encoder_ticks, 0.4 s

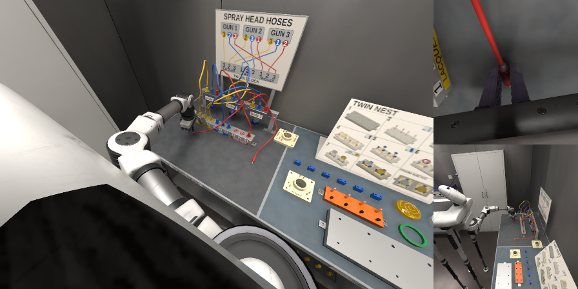R joints -83 94 103 70 83 73 88, 674 489 22, 10 6 -99, -96 -27 -11, 13. Torso joints 666. Base. Camera 237 42 595, 56 36 -75, 53 -85 0
1102,3122,3221,2846,2998,2877,3048,13,666,0,0,2048

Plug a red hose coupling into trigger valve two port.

1024,3135,3158,2955,2940,2855,2952,0,666,0,0,2048
